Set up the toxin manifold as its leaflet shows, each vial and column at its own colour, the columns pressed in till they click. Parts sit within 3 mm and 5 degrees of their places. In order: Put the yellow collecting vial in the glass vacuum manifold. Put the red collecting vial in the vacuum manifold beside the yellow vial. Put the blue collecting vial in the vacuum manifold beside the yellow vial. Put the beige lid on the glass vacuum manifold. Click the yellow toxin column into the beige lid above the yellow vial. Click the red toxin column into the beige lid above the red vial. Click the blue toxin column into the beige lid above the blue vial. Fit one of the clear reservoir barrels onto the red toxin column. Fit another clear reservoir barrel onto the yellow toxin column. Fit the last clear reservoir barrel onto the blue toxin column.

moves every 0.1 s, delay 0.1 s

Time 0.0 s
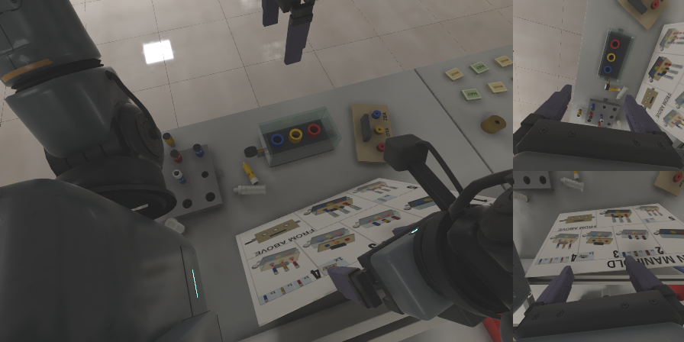C567 R535580253498600504589500546094e543500173 L509575345501600500536500407094e433501335 E573567

hold
R500499500 L500499500
R500495500e500495500 L500495500e500495500
R500489500e500489500 L500490500e500489500
R500485500e501484500 L500485500e500484501
R500481500e501481500 L500481500e500481501
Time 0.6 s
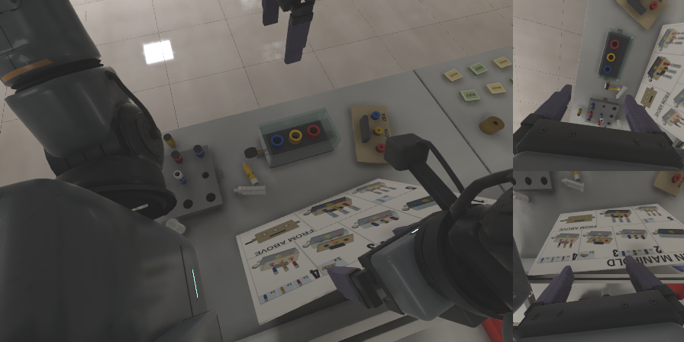C567 R536579253498600504589500545094e542500174 L511574345501600500534499406094e435500336 E573567

R500477500e499478500 L500477500e500478499
R500474500e497477499 L500473500e500477497
R500476500e498479500 L500476500e500478498
R500479500e500480500 L500480500e500480500
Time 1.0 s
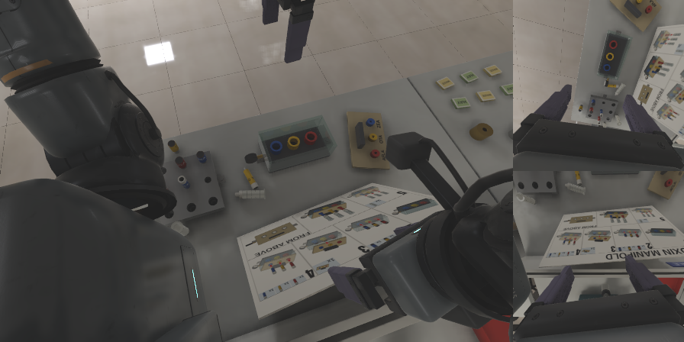C568 R536579253498600504589500546094e542501174 L510574345500600500535500406094e434501335 E573567

R500481500e500480500 L500481500e500480500
R500480500e500480500 L500480500e500480500
R500481500e500480500 L500480500e500480500
R500480500e500480500 L500480500e500480500
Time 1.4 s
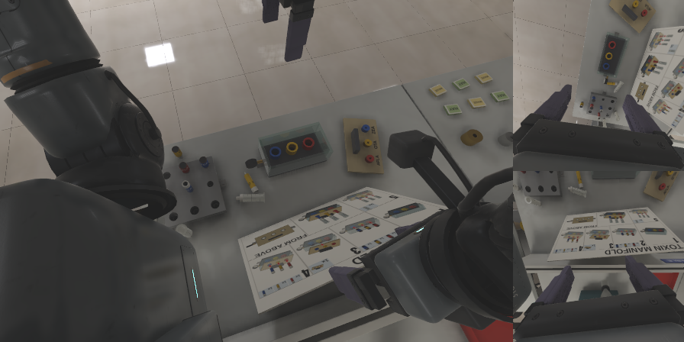C568 R538577253498600504589500545094e543499173 L513573345500600500534500406094e436499336 E573567

R500480500e500480500 L500481500e500480501
R500480500e500480500 L500480500e500480500
R500481500e501481500 L500481500e500480500
R500480500e500480500 L500480500e500480500
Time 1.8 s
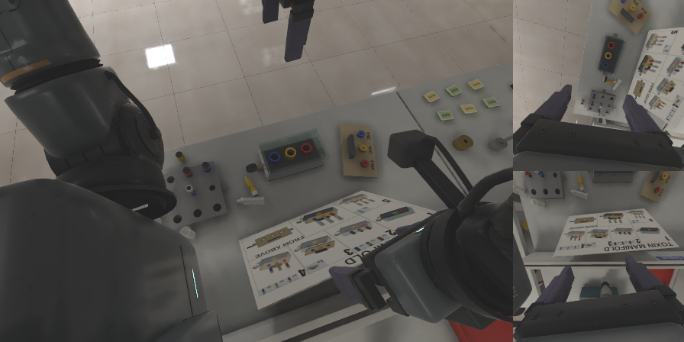C567 R539579254498600504589500545094e544501174 L514574346501600500534499406094e437501336 E573567

R500479500e500479500 L500479500e500480500
R500480500e500480500 L500479500e500480500
R500481500e500480500 L500480500e500480500
R500481500e501480500 L500481500e500480501
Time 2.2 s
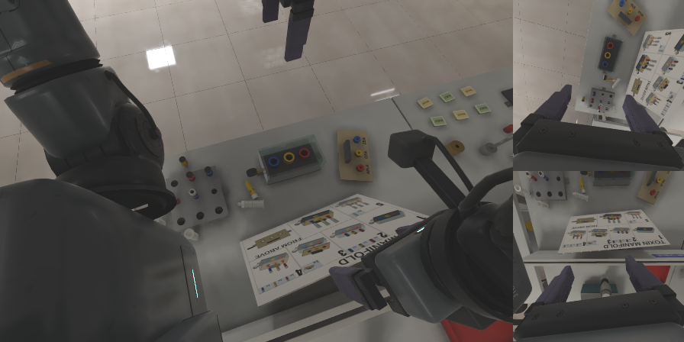C567 R541574253498600504589500546094e547496174 L515569345501600500535500406094e438496335 E573567

R500479500e500479500 L500480500e500479500
R500479500e500479500 L500479500e500479500
R500479500e500479500 L500479500e500479500
R500480500e501480501 L500480500e500480501
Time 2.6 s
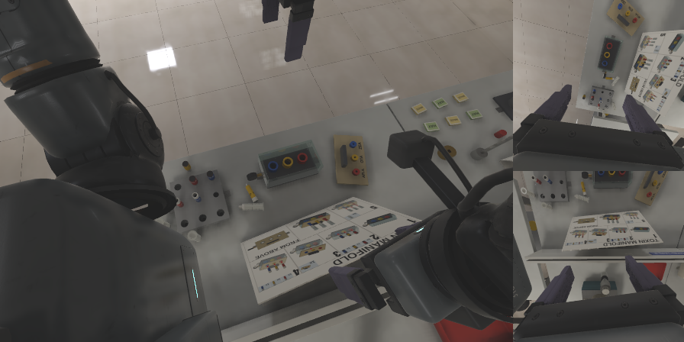C567 R536577255498600504589500545094e542499175 L511572347500600500534500406094e435499337 E573567

R500483500e502481501 L500483500e500481502
R500488500e502484501 L500488500e500484503
R500493500e501490501 L500493500e500491502
hold
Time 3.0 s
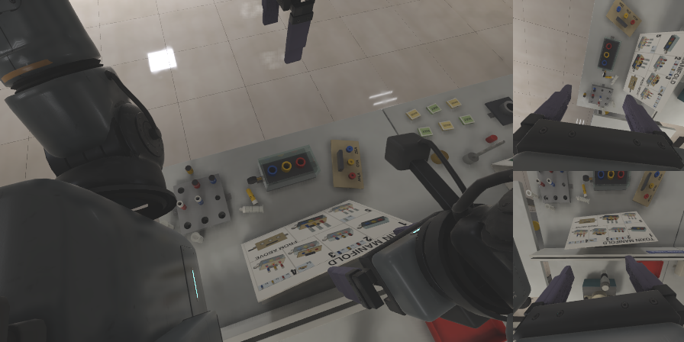C569 R536579250498600504589500546094e543500171 L510574342501600500535500406094e434500332 E573567

hold
hold
hold
hold
hold
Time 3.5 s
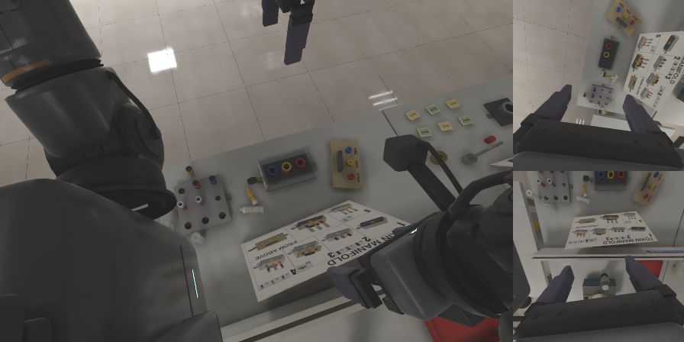C567 R535580253498600504589500546094e542501174 L509575345501600500535499406094e433501336 E573567

B497503496
B493506490
B489511485
B484515479
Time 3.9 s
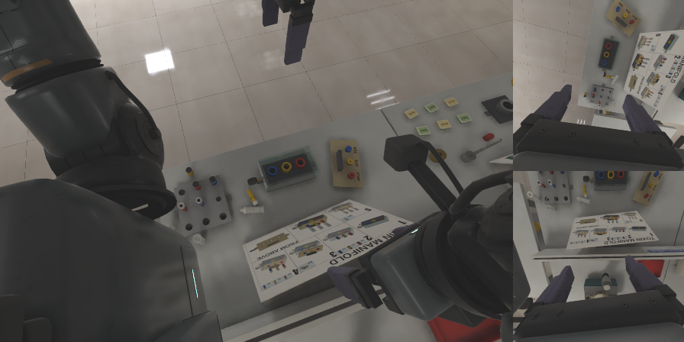C567 R537581252498600504590500544094e543502173 L513576344501600500533500406094e436502336 E573567

B480519473
B477522468
B473526463
B469529458
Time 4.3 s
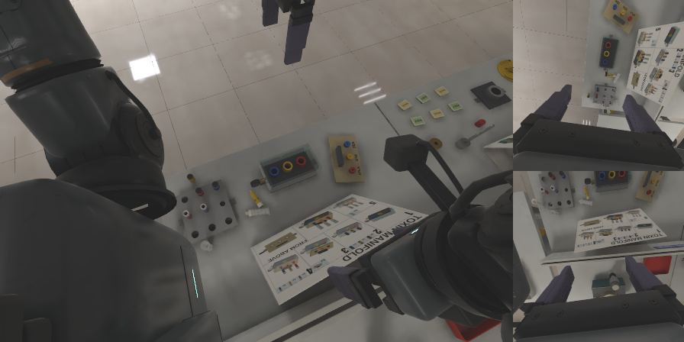C567 R536579254498600504589500545094e544500175 L511574346500600500534500406094e435500336 E573567

B466533453
B464536449
L500500501 B461539445
B459542441
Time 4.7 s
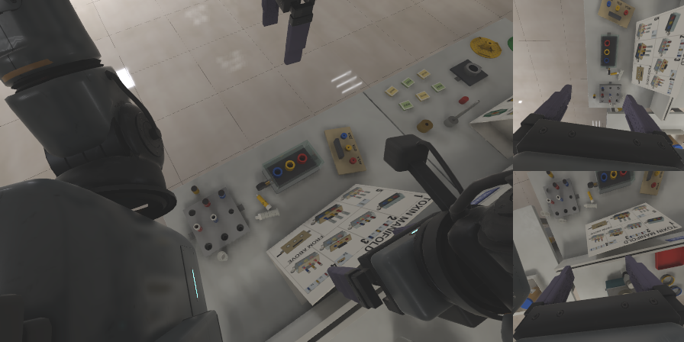C567 R531576254498600504591500542094e538497175 L509571347500600500531500405094e432497339 E573567

B457544438
B455546435
B453548433
B451550431
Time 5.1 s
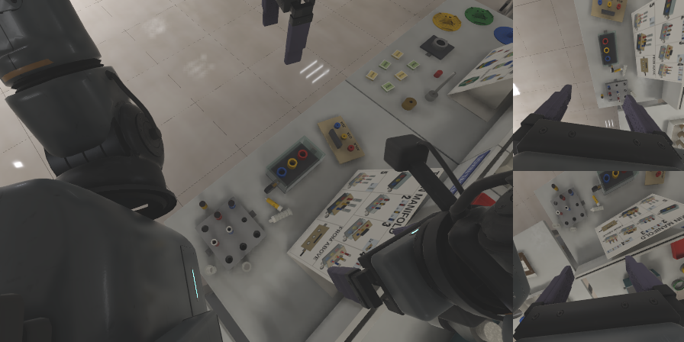C568 R531581252498600504591500541094e539502172 L510576345500600500530500405094e434502337 E573567

B450551430
B450551429
B450551428
B450552428
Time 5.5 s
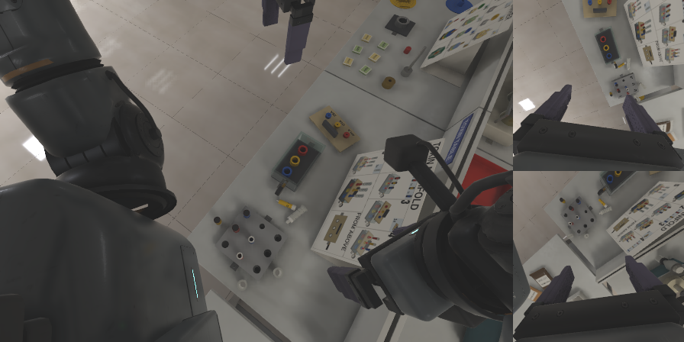C568 R532579254498600504590500543094e542500174 L509575346500600500532500405094e433500336 E573567

B450552428
B451551429
B452550431
B453548433
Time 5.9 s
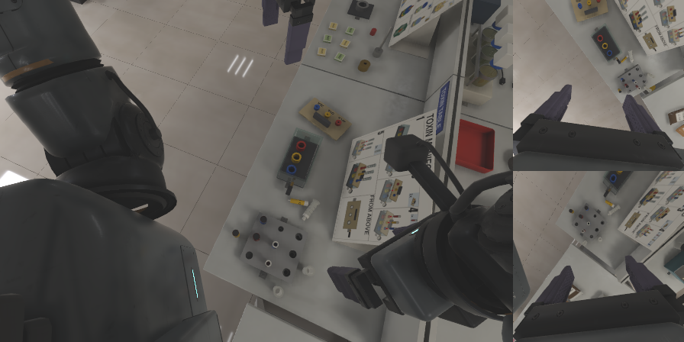C568 R530581250498600504590500543094e539502171 L508576343500600500532500405094e432502334 E573567

B454546435
B456544437
B458542441
B461540445
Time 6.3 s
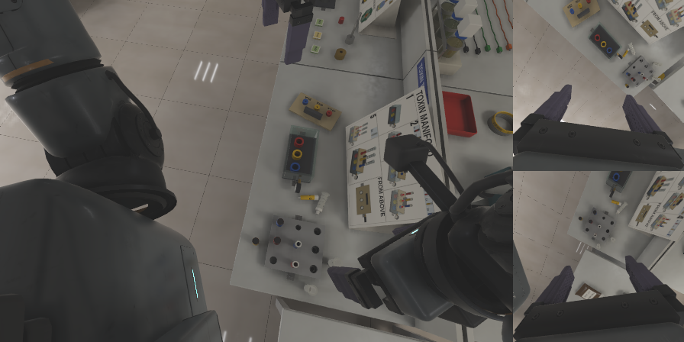C568 R532581246498600504590500543094e540501167 L509576339500600500532500405094e433501331 E573567

B464537448
B466533452
B469530457
B473527462
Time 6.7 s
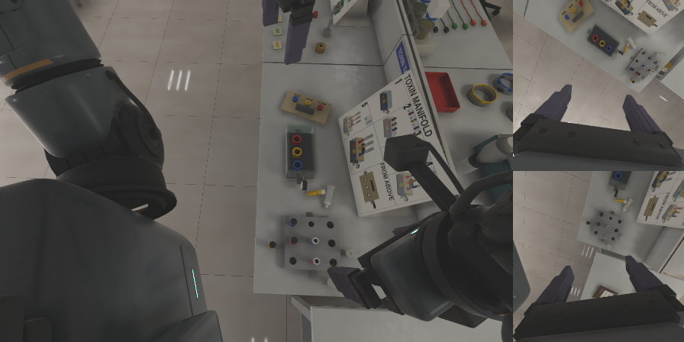C568 R533583247498600504591500542094e539504168 L511578340500600500531500405094e434504332 E573567

B477523468
B480519473
B484515478
B488511483
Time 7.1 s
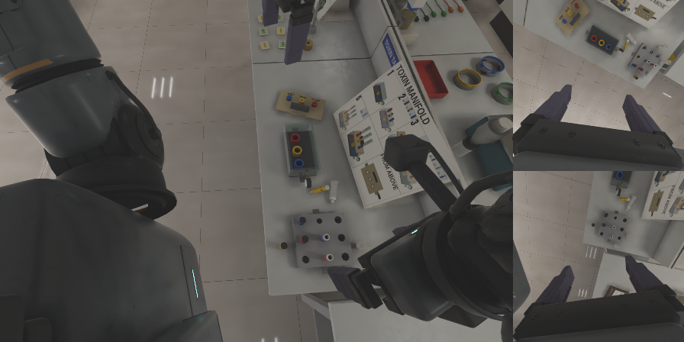C568 R537582250498600504589500545094e545503170 L513577342500600500534500406094e436503333 E573567

B492507489
hold
hold
hold
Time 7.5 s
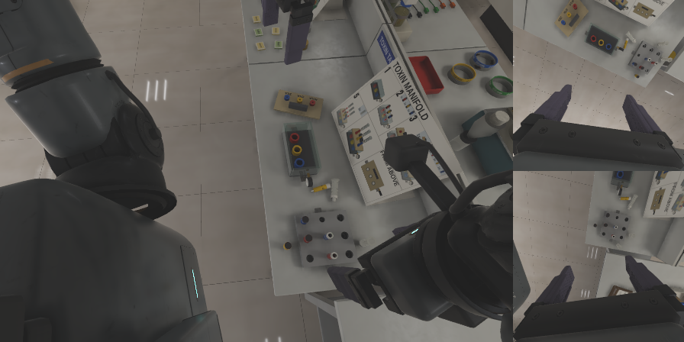C567 R532580251498600504590500544094e537500172 L508575344500600500533500406094e431501336 E573567

hold
hold
E495499
E475497
E443494
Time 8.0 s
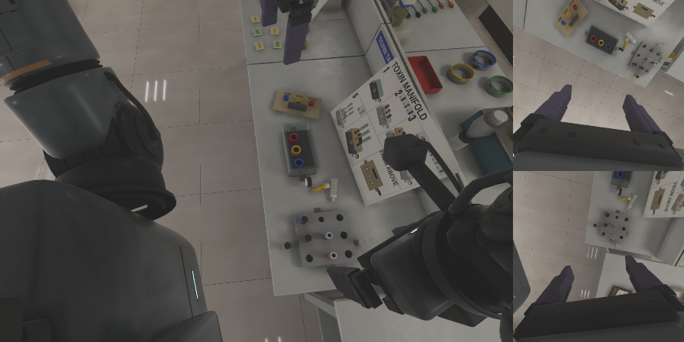C567 R532580252498600504589500545094e537500172 L507575344501600500534499406094e431501336 E572567

E410491
E387489
E380488
E390489
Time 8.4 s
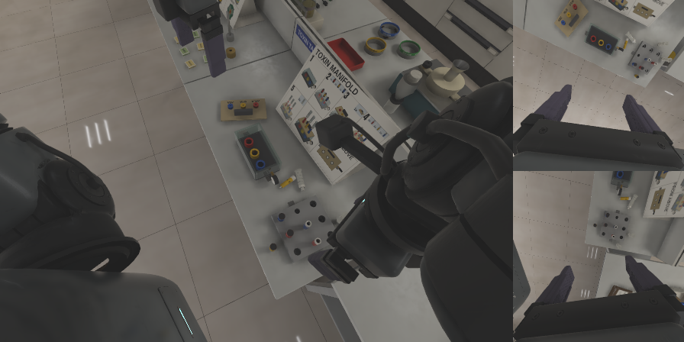C565 R529581264497600503570500572094e560502191 L475577343501600500563499422094e405502309 E550565

E417492
E451495
hold
hold
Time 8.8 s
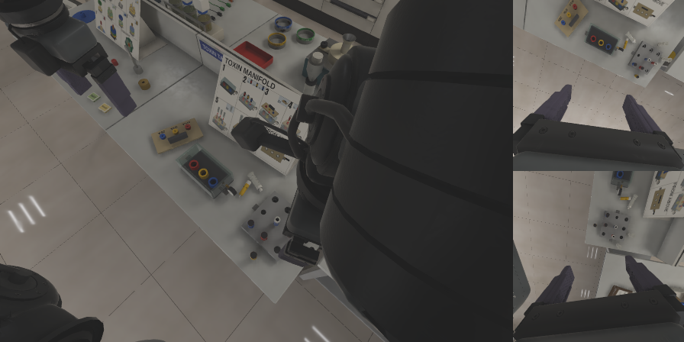C563 R510582274496600501536500593094e568502219 L429577325501600500588499453094e379503267 E530563

hold
hold
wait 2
R506504500502503501500 L500509503500503498460
R512509501504506502500 L499519508501507496460
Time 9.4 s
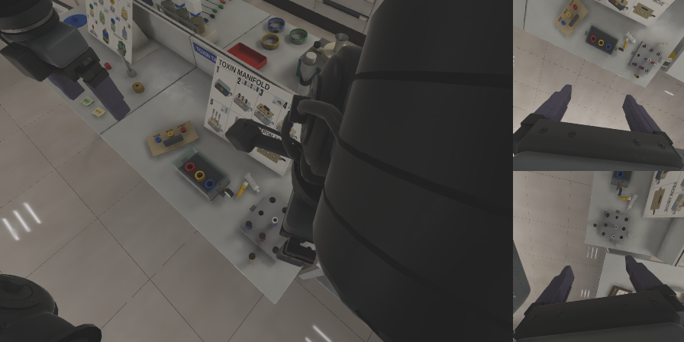C563 R509582274496600501533500594094e568503221 L427577323501600500590500456094e378503264 E529563

R519513501505508503500 L498530512502511494460
R523515501506510503500 L498538515502514493460
R526517501507511503500 L500544515502515491472
R527518501507512504500 L502546513503515491500
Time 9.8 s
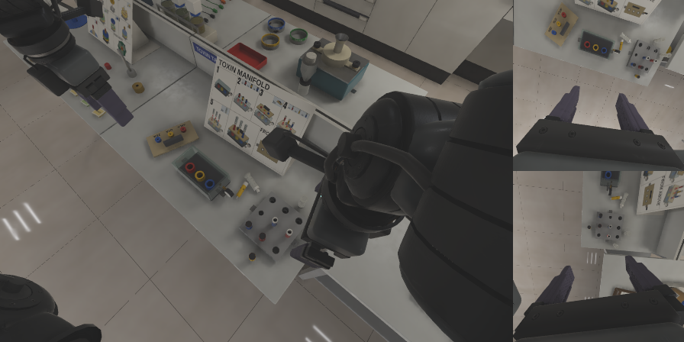C563 R517587274493599510544495590094e579507218 L426589328509600501581493442060e371511269 E529563

R527518501507512504500 L506547510504515490500
R526517502508511503500 L509547507505514490500
R526517502508511503500 L512548504505513490500
R527517501507512504500 L516549502506513489500
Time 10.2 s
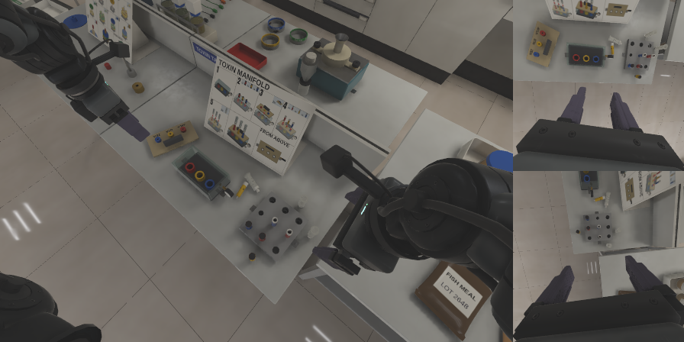C563 R528595275490597522560488579094e592515211 L429610333524597502565486425046e362526276 E529563

R527517501507512504500e521517480 L520550498506513488500
R527517501507511503500 L523550494507512489500
R527517502507511503500 L526548490507510489500
R527517501508512503500 L528545487507509489500
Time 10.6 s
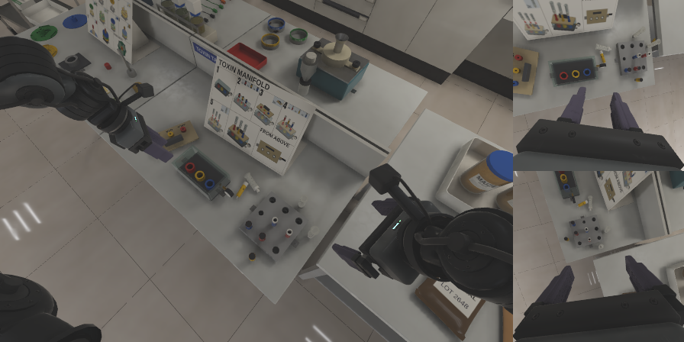C563 R540602276489593535574484566094e602523202 L437633332541591504546484413046e356543281 E529563

R527517501508512504500 L530543483508508489500
R527517501507511504500 L531541480508507490500
R527517501507511503500 L533538477507505490500
R528516501508512503500 L534535474506504491500
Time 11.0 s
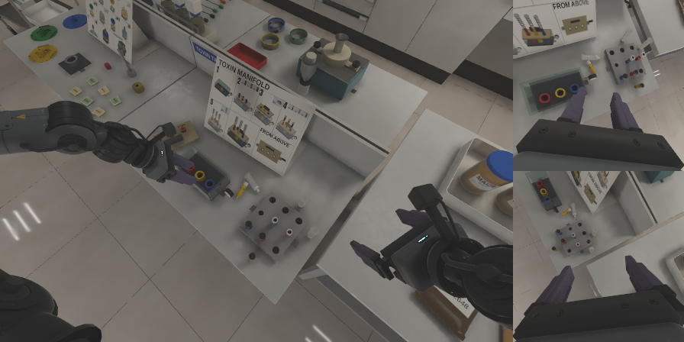C563 R552610276491588547585482550094e610534193 L450652325556582508531488406046e355558285 E529563

R528517501508512504500e511523474 L534532470506504492500
R528517501507511504500 L534529467506503493500
R528516501507511503500 L533526465506502494500
R528516501507512503500 L532523462505502495500
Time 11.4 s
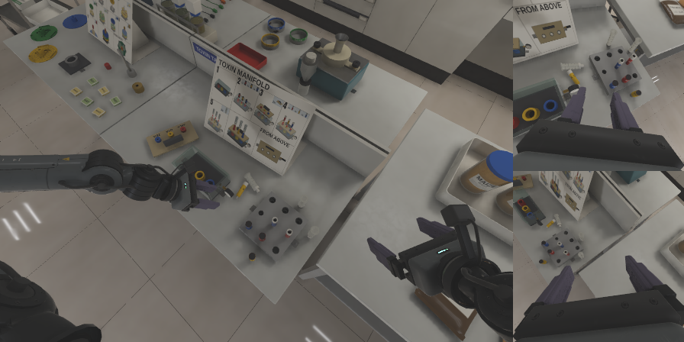C563 R565618277496582558593482532094e615544182 L466667312566574511525493403046e356577287 E529563

R528517501508512504500 L531520459504501497500
R528517501508512504500 L530518457503501498500
R528516500507511503500 L527516454502501499500
R527516501508511503500 L524514455502501500500
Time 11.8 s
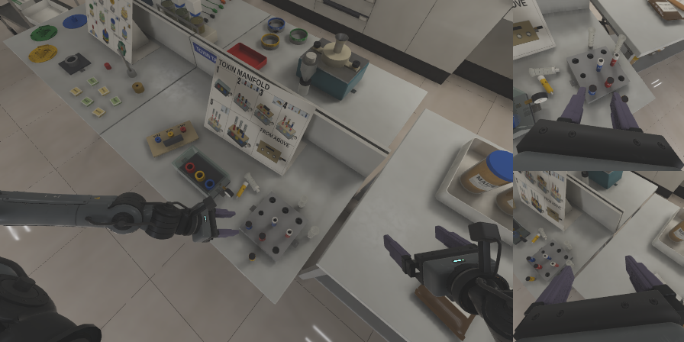C563 R577625277503575567598485512094e617556171 L480676294571569514522498402046e359599283 E529563

R528517501508512504500 L519517462501501501500
R528516500507512504500 L513521472
R528516500507511504500 L507523484500501500500
R528517500508511503500 L503522492
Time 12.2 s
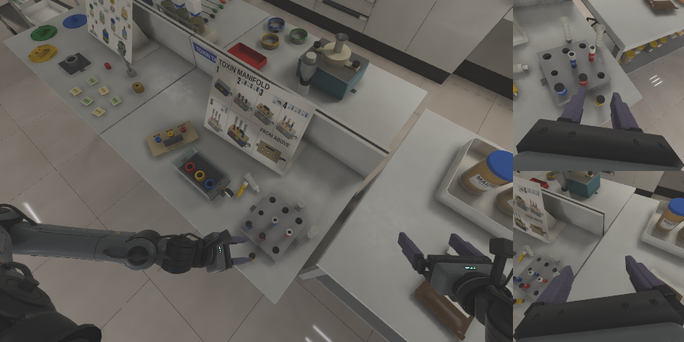C563 R590632278512567573599491493094e617564162 L488684277570569515521500402046e364615275 E529563

R528516500508512503500 L501516498
R526515500507511503500e497513491 L500511500
R521511500506508503500 L500506500
R513508500504505502500 L500503500
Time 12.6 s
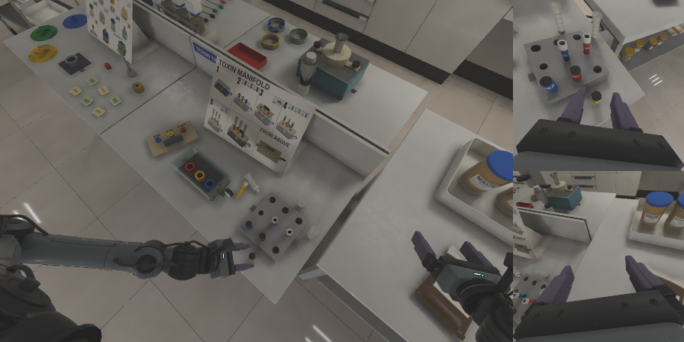C563 R602640278521560577597497475094e615570157 L489691275571569514520500402046e366620272 E529563

R506503500
R502501500500501500500
R500500500
hold
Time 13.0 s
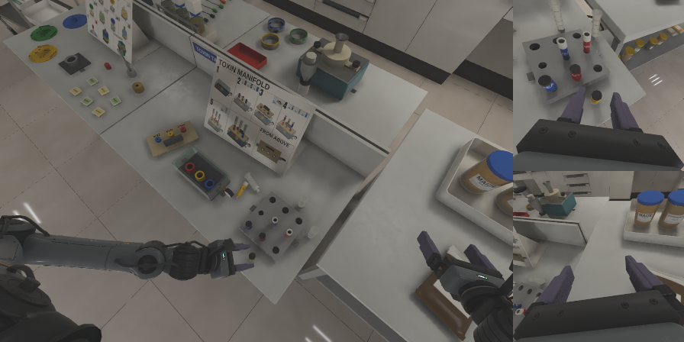C563 R606642277524558578596500470094e615571156 L489692275571569514520500402046e366620272 E529563

hold
hold
L504505502501500500494
L508512503
L512517503
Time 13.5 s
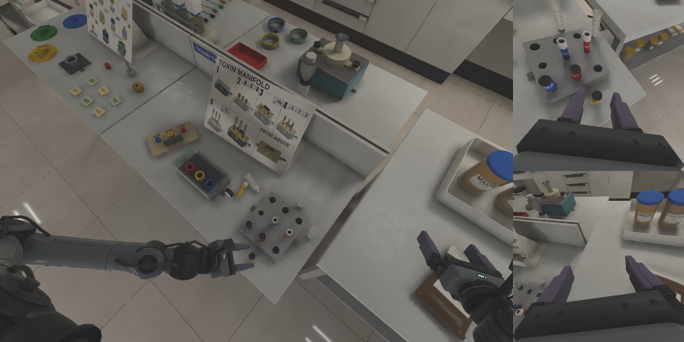C563 R605642278524558578596500470094e615571156 L490693276571569515520500402046e367621271 E529563

L512518503
L510515503
L507510501
L503505500
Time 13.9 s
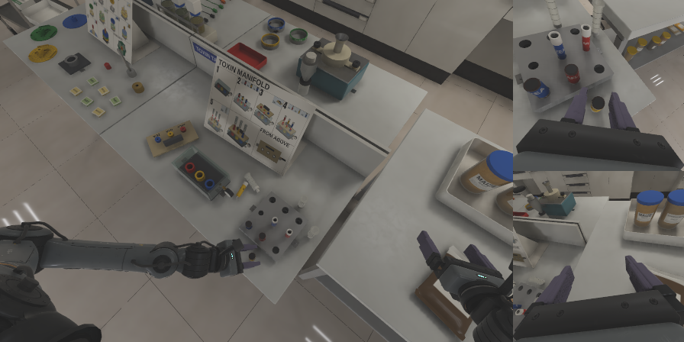C563 R606641278524558578596500470094e615571156 L495700277571569515520500402040e372627270 E529563

L501502500
hold
L500500500500500500476
hold
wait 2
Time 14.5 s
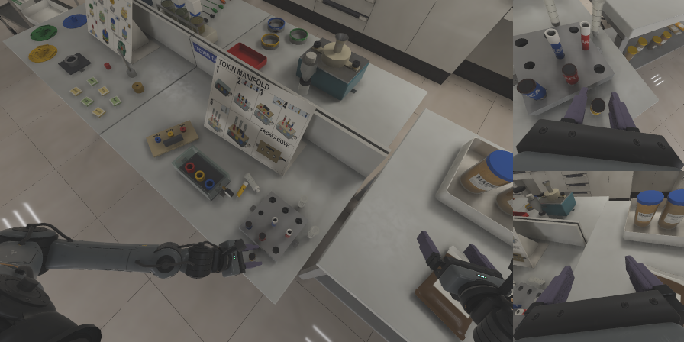C563 R606641278524558578596500470094e615571156 L496701277571569515520500402040e373628270 E529563

hold
hold
hold
hold
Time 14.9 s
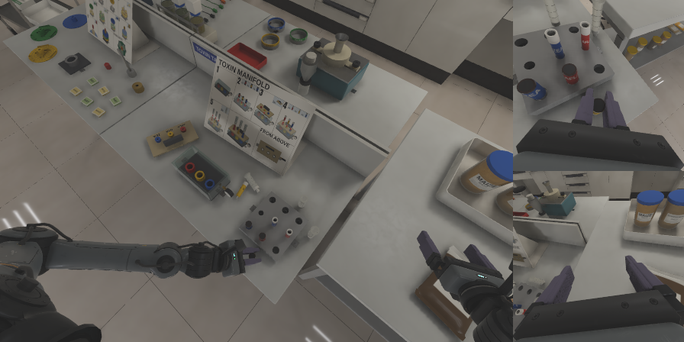C563 R606641278524558578596500470094e615571156 L496701277571569515520500402021e373628270 E529563

L500500500500500500495
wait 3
L499493502500499500500
L496485506500498500500
L490483515500496500500
L484484525500493500500
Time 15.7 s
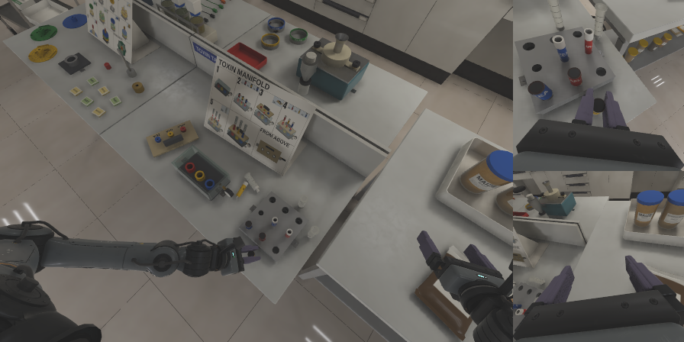C563 R606641278524558578596500470094e615571156 L494697279570569516522500403021e372626270 E529563

L477484534500490500500
L473483540500488500500
L471484543500487500500
L471486544500486500500
